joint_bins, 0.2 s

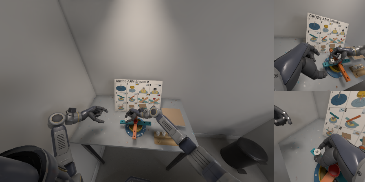R joints 8 40 -57 62 81 -47 1, 482 152 96, -44 62 -65, 82 57 -1, 9, tips 16 30 124, 15 63 125, 7 45 62, -10 43 55, -22 41 51. L joints 78 16 -36 100 71 -93 1, 424 283 193, 8 -80 -59, -100 -10 0, 41, tips 15 -8 125, 15 -85 126, 6 -43 74, -10 -41 66, -21 -39 60. Torso joints 660. Base. Camera 116 15 710, 75 12 -65, 16 -99 0

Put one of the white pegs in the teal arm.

128 128 128 128 128 128 128 0 128 128 128 128 128 128 128 128 128 128 128 128 128 128 128 128 128 128 128 128 128 128 108 128 128 128 128 128 128 128 128 128 128 128 128 128 128 128 128 128 128 128
